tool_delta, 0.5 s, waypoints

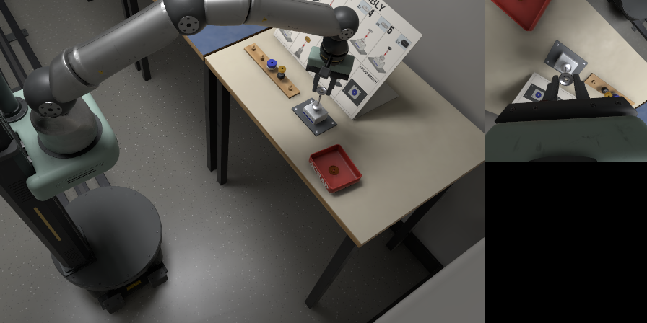R 263 903 815, 0 100 0, -96 0 29, 29. Base. Camera 1030, 4 84 53, 100 -5 0

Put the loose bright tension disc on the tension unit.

R500500511500500500471
